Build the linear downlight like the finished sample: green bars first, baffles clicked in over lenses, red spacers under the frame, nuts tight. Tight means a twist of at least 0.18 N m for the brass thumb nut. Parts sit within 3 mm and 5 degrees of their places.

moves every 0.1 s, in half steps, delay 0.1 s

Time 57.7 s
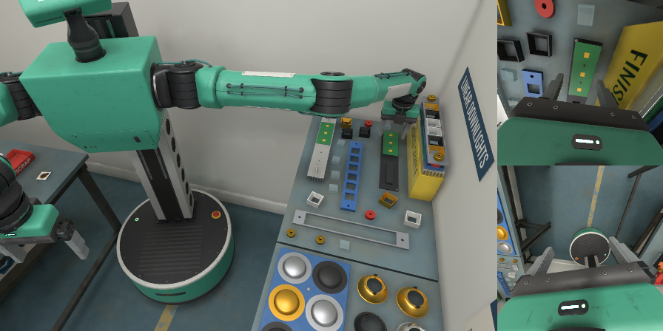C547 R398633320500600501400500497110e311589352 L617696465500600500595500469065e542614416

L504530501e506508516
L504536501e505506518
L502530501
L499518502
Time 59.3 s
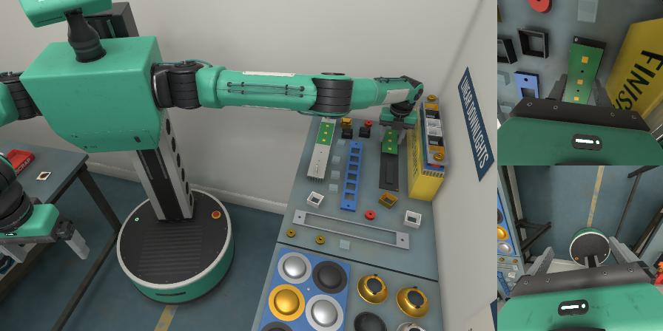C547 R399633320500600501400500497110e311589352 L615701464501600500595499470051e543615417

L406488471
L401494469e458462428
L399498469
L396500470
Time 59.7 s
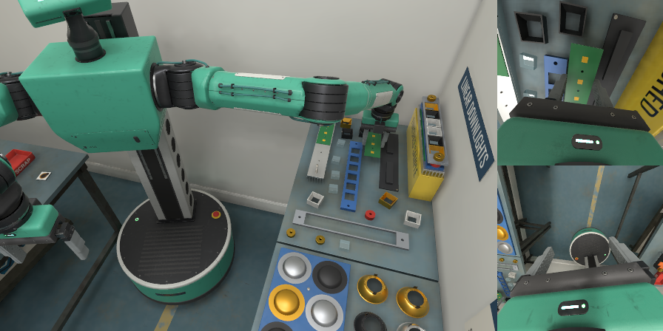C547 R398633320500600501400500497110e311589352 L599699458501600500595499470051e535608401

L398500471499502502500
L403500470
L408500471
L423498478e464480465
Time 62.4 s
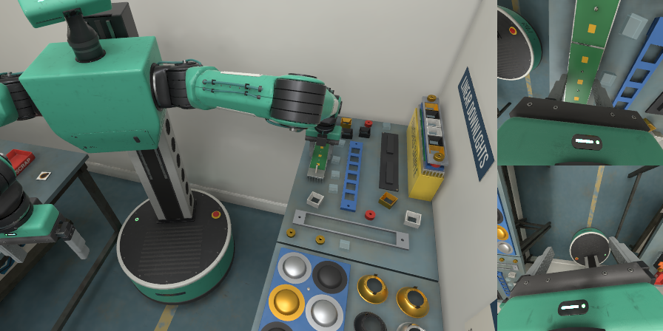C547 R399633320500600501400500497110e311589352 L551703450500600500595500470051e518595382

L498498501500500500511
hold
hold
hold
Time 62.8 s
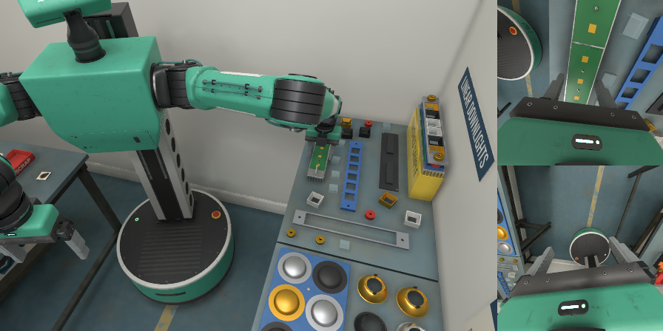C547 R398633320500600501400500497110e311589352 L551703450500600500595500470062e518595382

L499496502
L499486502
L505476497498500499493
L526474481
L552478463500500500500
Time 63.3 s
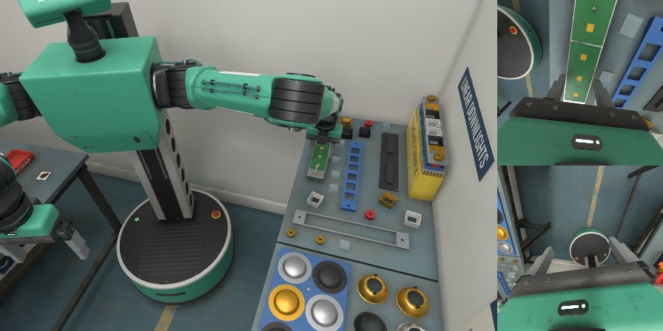C547 R398633320500600501400500497110e311589352 L552700449500600499595500470055e517594382

L571488450
L576496445
L574500446501500498500
L565498454
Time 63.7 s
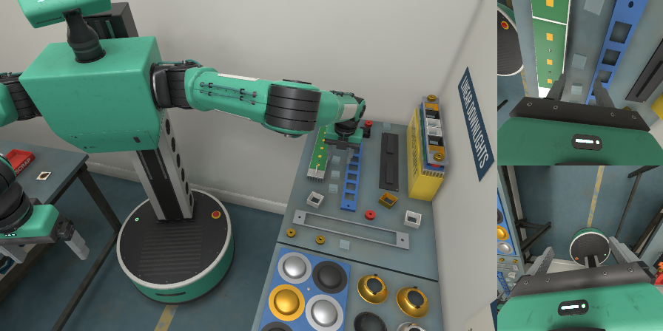C547 R399633320500600501400500497110e311589352 L567699438499600500595501470055e515595379

L547498466
L529498479
L513498491
hold
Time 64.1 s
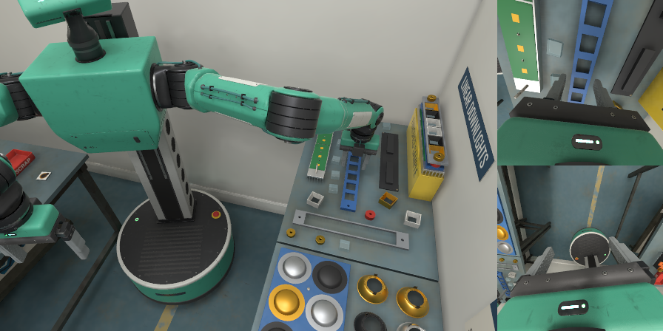C547 R399633320500600501400500497110e311589352 L576699432500600500595500470055e515599378

hold
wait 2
L499506502
L499518502
L499530502
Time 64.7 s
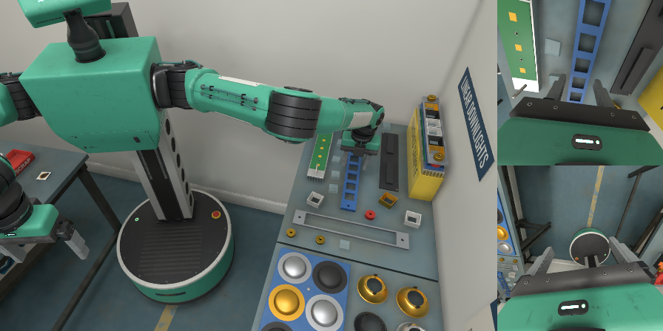C547 R398633320500600501400500497110e311589352 L576699432500600500595500470055e515599378

L499536502e511516505
L498530501e509512505
L498516501e504508501
L498504501e502506501
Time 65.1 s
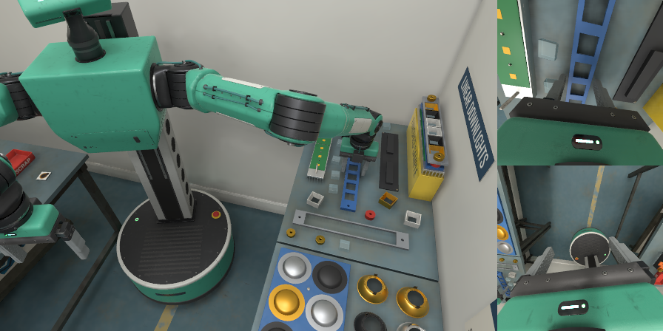C547 R399633320500600501400500497110e311589352 L577706432500600500595500470055e517602379

L498500501e499504498
Le500502500
hold
hold
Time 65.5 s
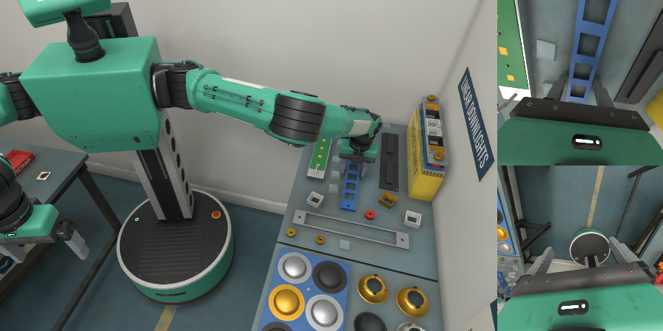C547 R398633320500600501400500497110e311589352 L577707432500600500595500470055e518602380

hold
L498498501500500500485
hold
hold
hold
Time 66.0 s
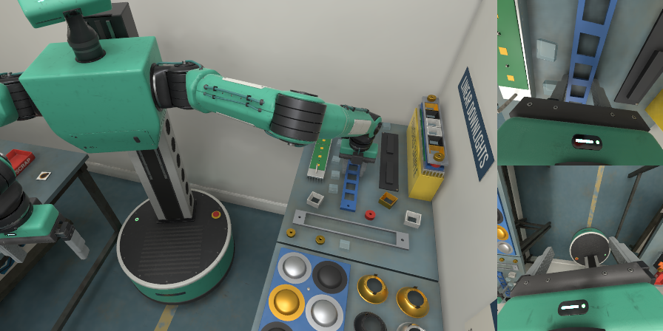C547 R398633320500600501400500497110e311589352 L576707432500600500595500470045e518602380

L499490502
L499476502
L496458513
L492438535500502500500
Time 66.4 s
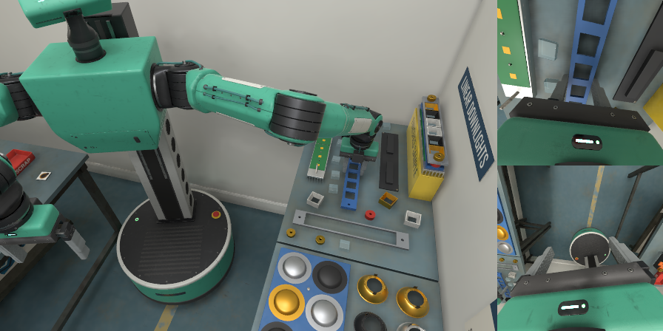C547 R399633320500600501400500497110e311590352 L577706432500600500595500470045e517602379

L486436563
L481448586e521478529
L480464598e531486538
L480472598e532490540
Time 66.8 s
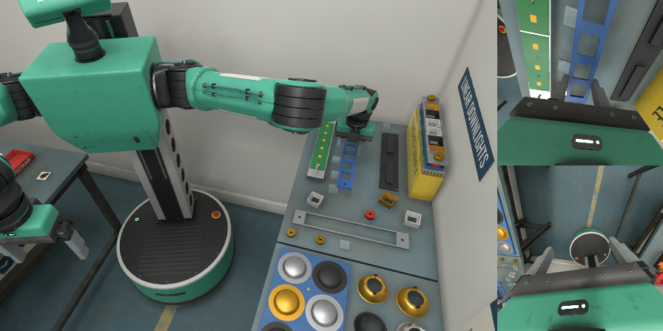C547 R398633320500600501400500497110e311589352 L574693445500600500595500469045e518597382

L482478582
L486484556
L491490531
hold
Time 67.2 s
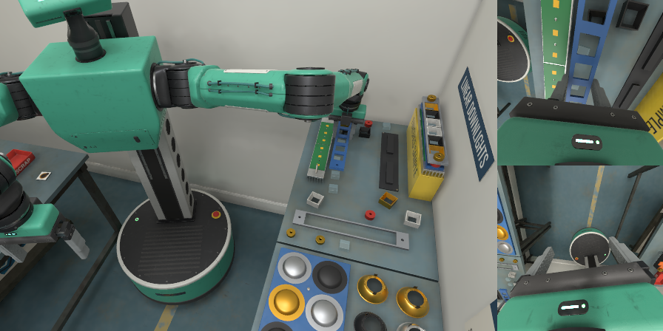C547 R399633320500600501400500497110e311589352 L571690460500600500595500469045e524595390

hold
hold
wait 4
L490498505
L479498508
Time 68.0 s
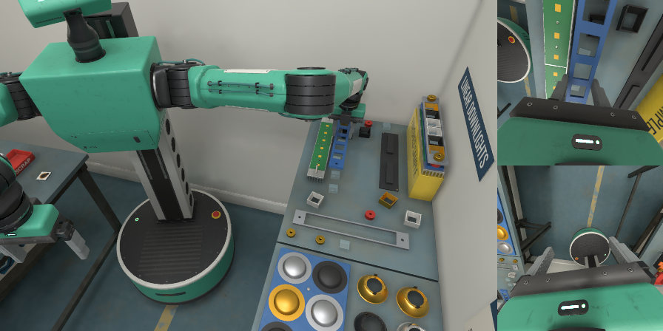C547 R399633320500600501400500497110e311589352 L571689461500600500595500469045e525595390

L463496514
L449496519
L442498521
L446502520
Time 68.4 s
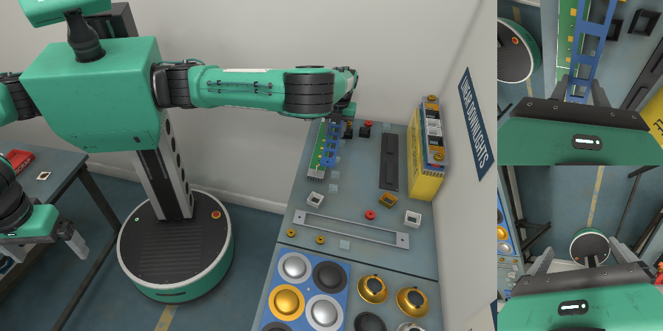C547 R398633320500600501400500497110e311589352 L562689464500600500595500469045e524594390

L465506513
L481510507
L493512502
L498510501
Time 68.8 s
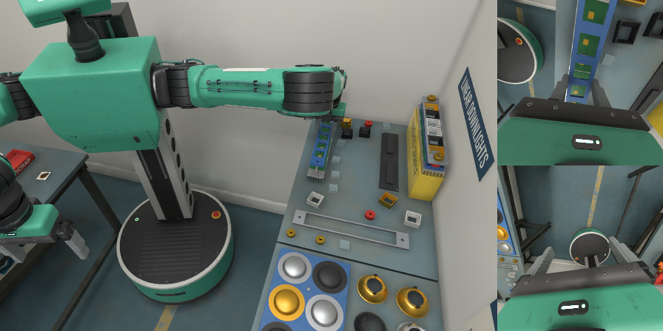C547 R399633320500600501400500497110e311589352 L556691466500600500595500469045e524594390

L499504502
hold
hold
hold
L498506501
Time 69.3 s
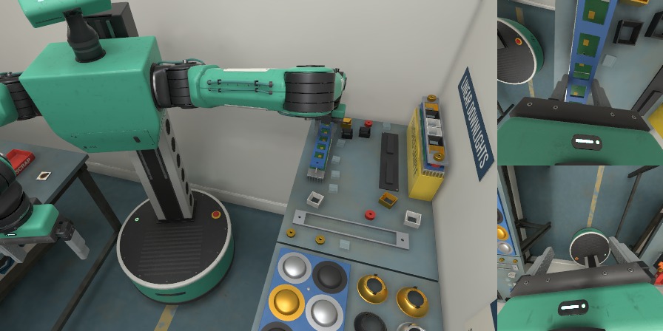C547 R398633320500600501400500497110e311589352 L556693466500600500595500469045e524594391

L498514501
L498522501
L499526504
L499528502
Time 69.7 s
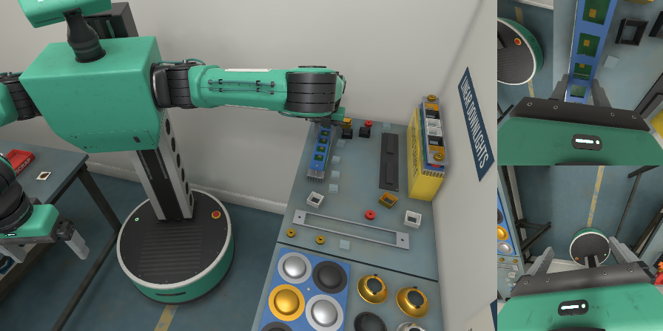C547 R398633320500600501400500497110e311589352 L556696466500600500595500469045e525595391

L498526501
L498520501
L498512501
hold
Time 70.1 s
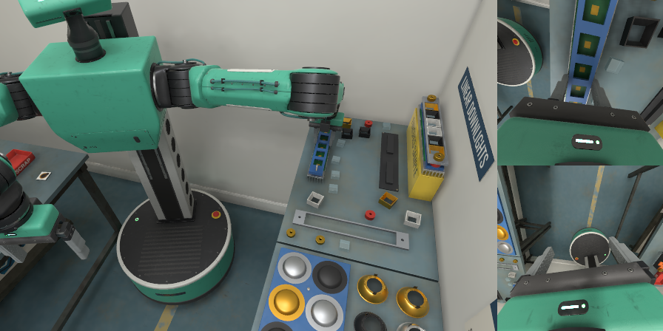C547 R399633320500600501400500497110e311589352 L556702466500600500595500469045e527597393

hold
hold
L499498502500500500511
hold
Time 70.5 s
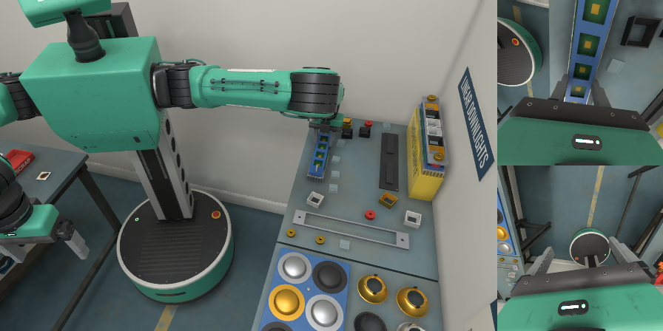C547 R398633320500600501400500497110e311589352 L556702466500600500595500469047e527597393

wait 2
L498496501
L498486501
L498474499500494500500
L502470492500478500500
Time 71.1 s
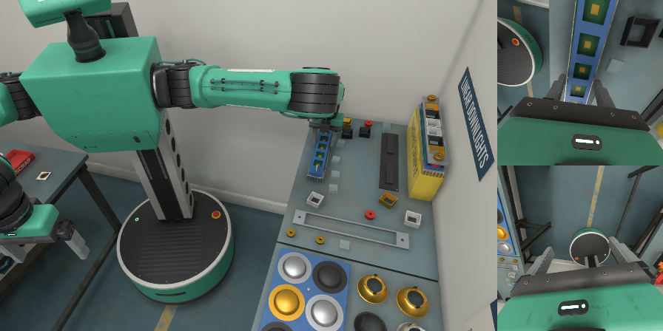C547 R399633320500600501400500497110e311589352 L556702466500600500595500469056e527597393

L506474485500460500485
L510484480500448500500e485490485
L511492478498444499500e487496486
L511496478498442499500e488502484
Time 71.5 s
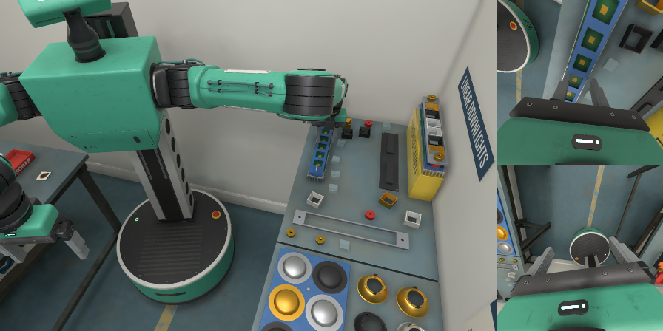C547 R398633320500600501400500497110e311589352 L558697463500600500600500493041e524595390

L511498478500442500500
L511498476500442500500
L511498478500440500500
L511498478500440500500
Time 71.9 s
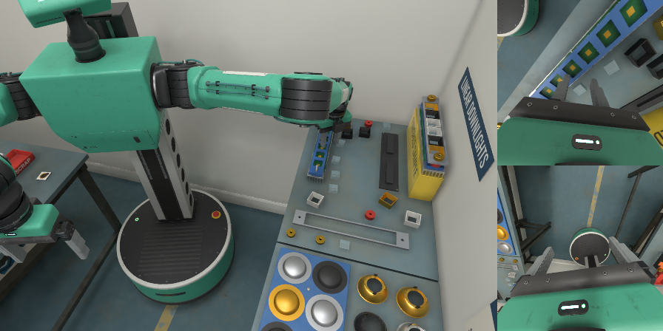C547 R399633320500600501400500497110e311589352 L560696458500600500594500534041e522596386

L511498478500440500500
L511498478500442500500
L511498478498442499500
L509498478498444499500
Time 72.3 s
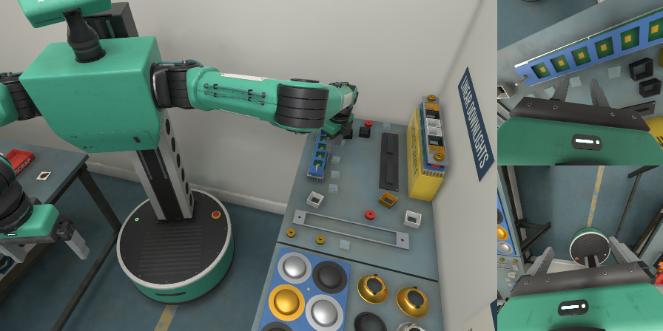C547 R399633320500600501400500497110e311589352 L563696453500600501571500570041e519598383

L507498481500450500500
L506498487500462500500
L505498491500476500500e497500497
L501498496500488500500
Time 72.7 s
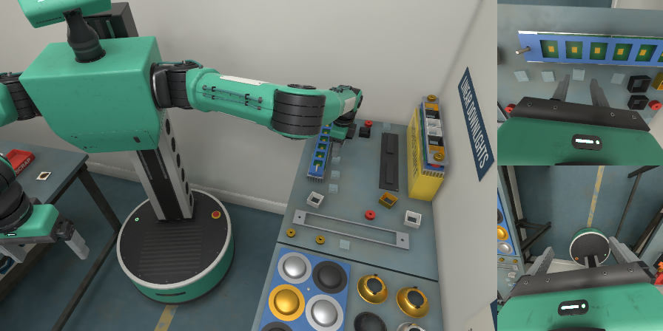C547 R398633320500600501400500497110e311589352 L565696449500600500545500590041e518599381

hold
hold
hold
hold
L498508501
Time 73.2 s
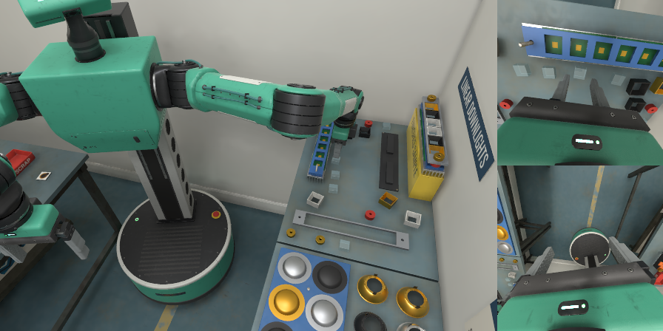C547 R398633320500600501400500497110e311589352 L565697448500600500537500593041e517599381

L498520501
L497534503
L497540503498502499500
L497532503
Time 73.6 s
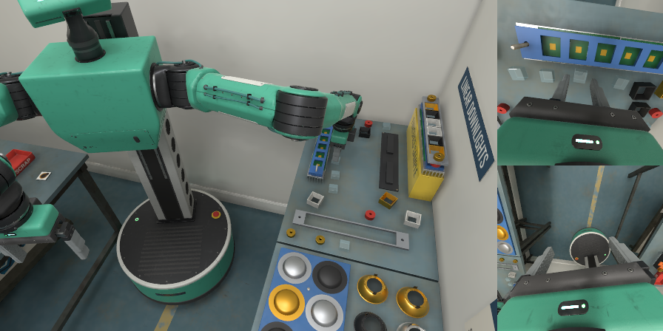C547 R398633320500600501400500497110e311589352 L565702448500600500538500593041e519601381

L498518501
L499506502
hold
hold
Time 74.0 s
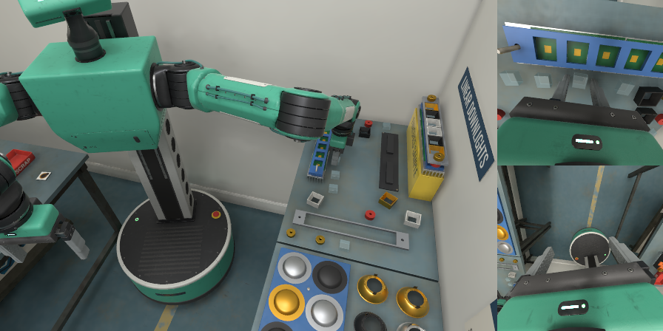C547 R398633320500600501400500497110e311589352 L565706448500600500538500592041e521603383

L498498501500500500482
hold
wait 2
L499496502
L499484502501500498496
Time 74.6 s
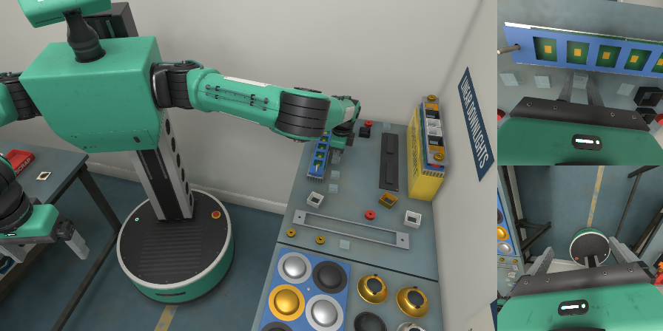C547 R398633320500600501400500497110e311589352 L565706448500600500538500592027e520603383

L499468504501502498500
L498444514500514500500
L497432530500528500500
L497448547500544500500e511478520
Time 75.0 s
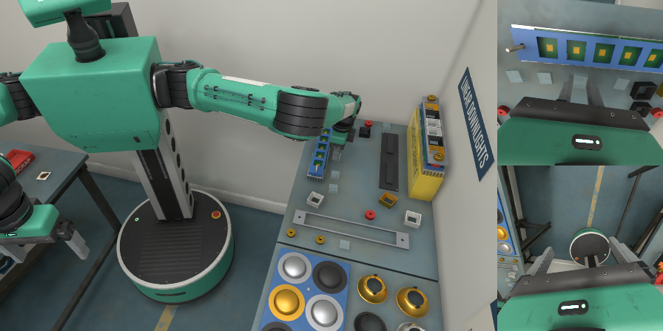C547 R399633320500600501400500497110e311589352 L565700449500600500542500591027e519600382

L498474558500556500500
L500492565500562500500
L500498565500562500500
L498498564500562500500
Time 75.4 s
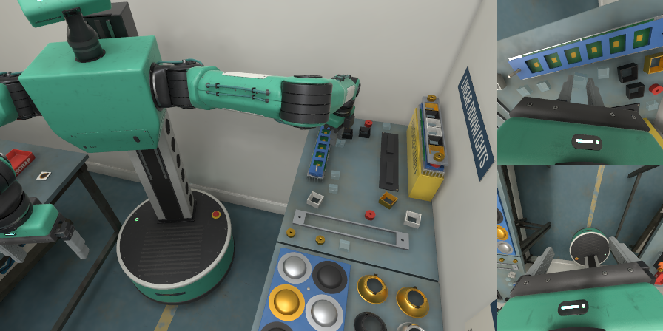C547 R399633320500600501400500497110e311589352 L565693459500600500572500570027e523597388

L497496562501562498500
L498496564501562498500
L498498564501562498500e528502546
L498498564500562500500e528500548
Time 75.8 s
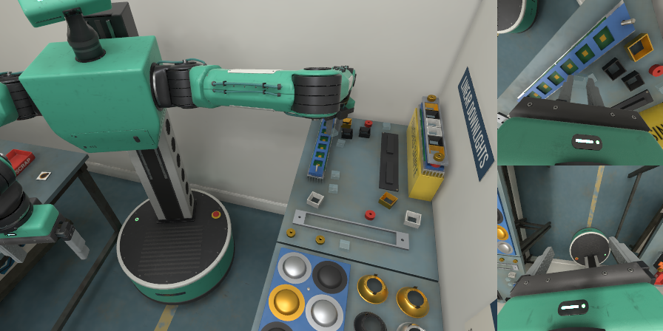C547 R398633320500600501400500497110e311589352 L565693472500600500595500532027e530599396

L499500562500562500500e526506545
L499500562502560499500
L498504558502554499500
L498510543500538500500
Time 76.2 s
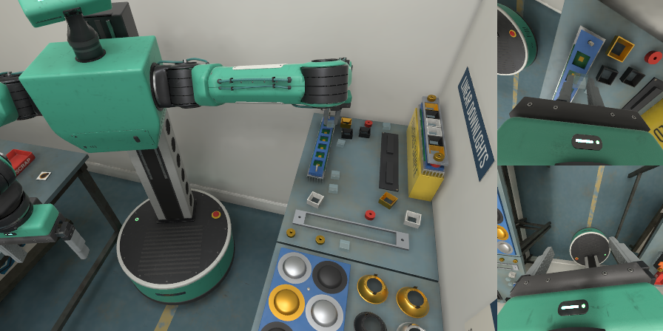C547 R399633320500600501400500497110e311589352 L565693485500600500599500488027e536600406

L498514529500524500500
L497508516
hold
hold
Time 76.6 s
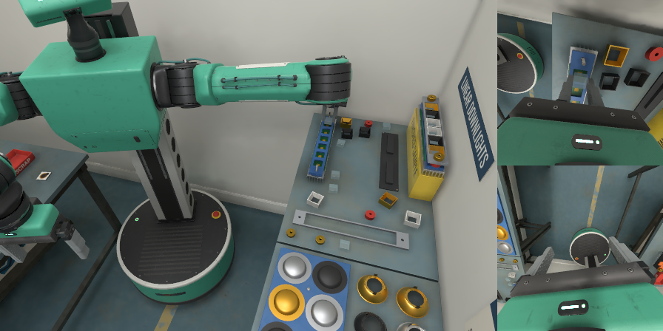C547 R399633320500600501400500497110e311589352 L565696492500600500595500468027e539602412

hold
hold
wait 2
L499506502
L499512504498502499500
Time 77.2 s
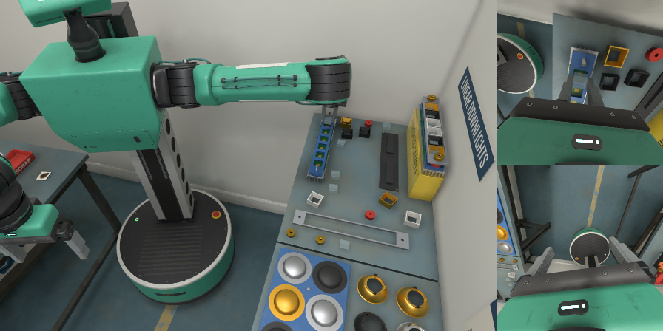C547 R399633320500600501400500497110e311589352 L565696492500600500595500469027e539602412

L499514504
L498512501
L498512499
L498510501
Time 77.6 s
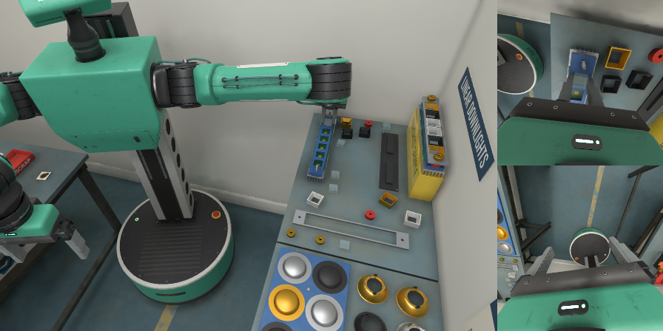C547 R399633320500600501400500497110e311589352 L565698492500600500595500468027e539603413

hold
hold
hold
L498498501500500500511
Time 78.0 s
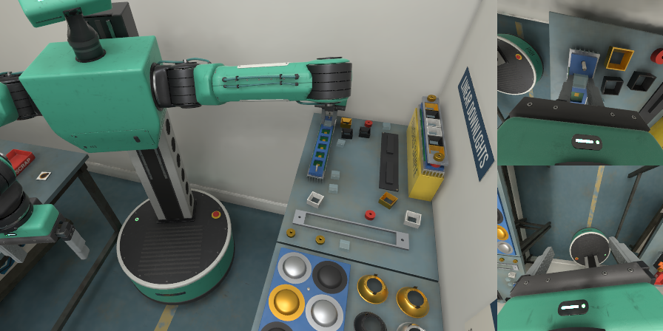C547 R399633320500600501400500497110e311589352 L565700492500600500595500468027e540603414

hold
hold
hold
L499490502
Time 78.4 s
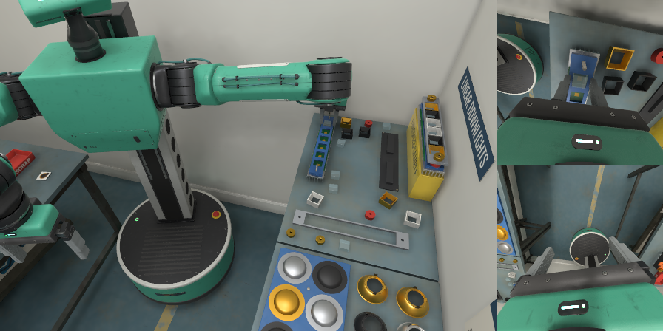C547 R398633320500600501400500497110e311589352 L565700492500600500595500468038e540603414

L499478502
L518466501502498499503
L552460499504498499500
L585466495507496498500
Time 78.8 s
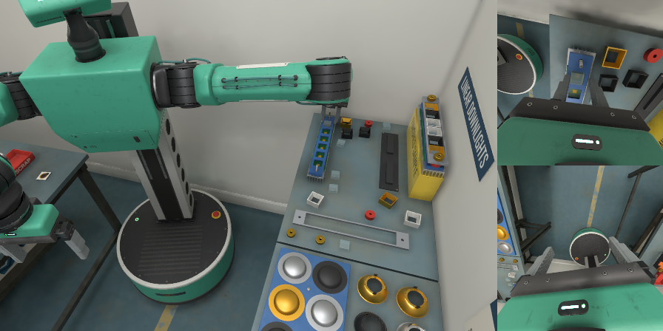C547 R398633320500600501400500497110e311589352 L568695492501600501595500469041e539602412

L601482496509494498500
L607494496509494496500
L611498497509494496500
L609498496509494496500
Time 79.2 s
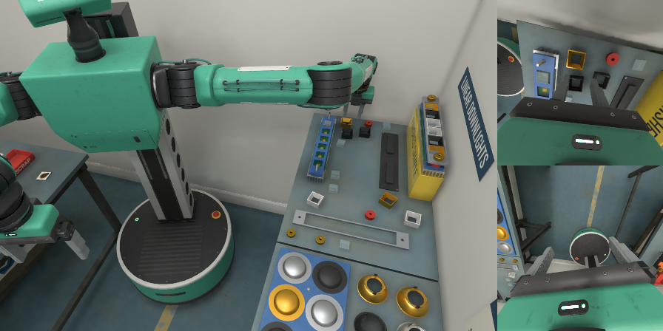C547 R399633320500600501400500497110e311589352 L589692491501600507596501472041e540606413

L611496497509494496500
L607500496510496495500
L603508497508496494500
L582514497506496495500
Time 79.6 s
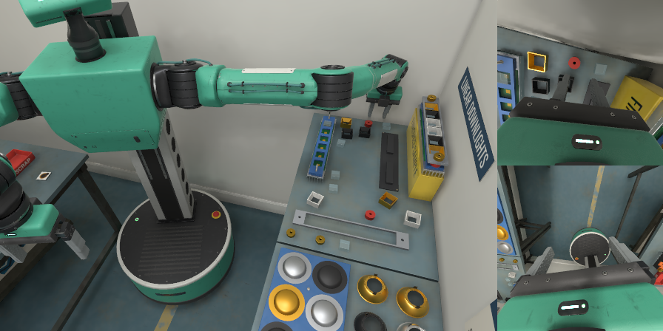C547 R399633320500600501400500497110e311589352 L612692489503599515597501476041e543612420

L552518500
L525516501
hold
hold
